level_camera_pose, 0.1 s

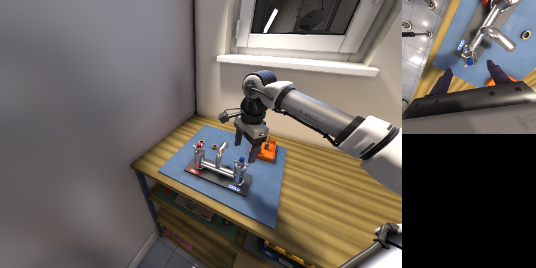R 148 344 389, 0 100 0, -30 -1 95, 80. Base. Camera 526, 0 58 82, 100 0 0
R537586347500600500470499595080 B500500500

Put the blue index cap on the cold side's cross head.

R536577345500600500470500595080
